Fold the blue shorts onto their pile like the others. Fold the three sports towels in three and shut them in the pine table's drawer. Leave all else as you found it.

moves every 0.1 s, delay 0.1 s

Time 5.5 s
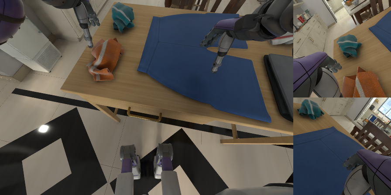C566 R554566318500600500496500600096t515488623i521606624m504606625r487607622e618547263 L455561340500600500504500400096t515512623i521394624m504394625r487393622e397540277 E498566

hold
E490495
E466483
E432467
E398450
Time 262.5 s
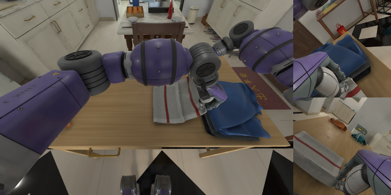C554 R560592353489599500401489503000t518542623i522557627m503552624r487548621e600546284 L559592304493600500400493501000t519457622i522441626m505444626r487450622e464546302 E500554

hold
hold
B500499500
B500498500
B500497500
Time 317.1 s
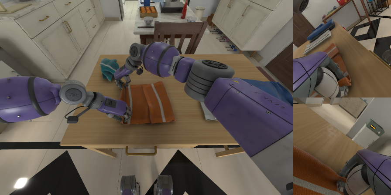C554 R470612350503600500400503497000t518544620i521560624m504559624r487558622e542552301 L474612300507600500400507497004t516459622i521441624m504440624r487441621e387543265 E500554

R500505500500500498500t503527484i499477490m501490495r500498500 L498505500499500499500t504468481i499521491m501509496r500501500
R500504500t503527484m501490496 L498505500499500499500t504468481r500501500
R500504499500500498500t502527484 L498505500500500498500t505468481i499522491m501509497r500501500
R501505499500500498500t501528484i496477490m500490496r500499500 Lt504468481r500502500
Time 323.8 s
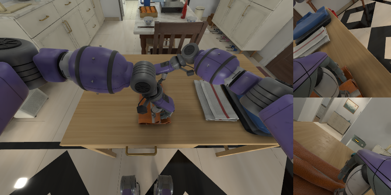C554 R512605350476597500403476499023t515527625i521565625m504566625r487565622e584558290 L515605300480598500402480498023t515472624i521435625m504434625r488435622e429538300 E500554

R504502500500500490500t500499500i500502500m500501500r500502500 L504503500500500491500t500502500i500498500m500498500r500497500
R505501501500500491500t500494500i500506500m500507500r500507500 L506502500500500491500t500507500i500493500m500493500r500493500
R508500501500500493500t500499500i500501500m500501500r500501500 L508501500500500492500t500503500i500498500m500498500r500498500
R513500500500500494500t500494500i500506500m500506500r500506500e505491501 L513501500500500494500t500506500i500494500m500494500r500494500
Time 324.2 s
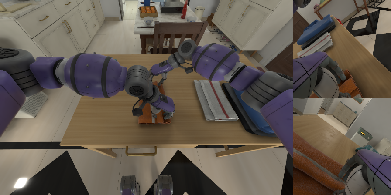C554 R514606350489599500401489499032t515523625i521571626m504571626r487571622e584555292 L518606300493600500400493498033t515477624i521429625m504429625r488428622e424542298 E500554

R519500499500500496500t500499500i500501500m500501500r500501500e510492498 L519502500500500496500t500502500i500498500m500498500r500498500
R524500500500500497500t500494500i500505500m500505500r500505500 L525502500500500497500t500504500i500496500m500496500r500496500e519502507
R526500500500500498500t500499500i500501500m500501500r500501500 L527501500500500497500e522503507
R525498500500500498500t500496500i500504500m500504500r500504500 L525499500t500503500i500497500m500497500r500497500
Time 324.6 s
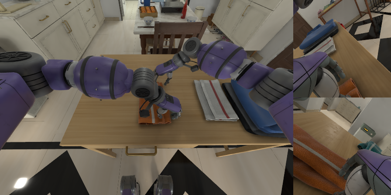C554 R522606350495600500400495499040t515519625i521574626m504575626r487575622e587552292 L526606300498600500400498498041t515481624i521425625m504425625r488424622e428545299 E500554

R521495500t500499500i500501500m500501500r500501500 L522496500500500498500t500502500
R516493501500500499500t500497500i500502500m500502500r500502500 L516493500t500502500
R510493501 L509492500
R505495500 L504494500
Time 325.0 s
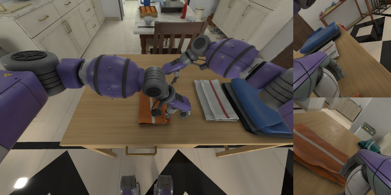C554 R530604350496600500400496499044t515517625i521577626m504577626r487577622e591551290 L534604300500600500400500498046t515484624i521423625m504423625r487422622e436546301 E500554

Ri500501500
hold
hold
hold
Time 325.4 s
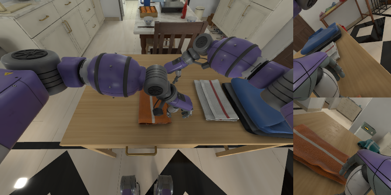C554 R531603350496600500400496499046t515516625i521578626m504577626r487578622e592550289 L535603300500600500400500498046t515484624i521423625m504423625r487422622e437545301 E500554

hold
R496501499500500498500 L496501501
R492502498500500497500 L492501502500499498500
R487503497500500495500 L488503503501499497500
R487505497500500494500 L487504503501500497500
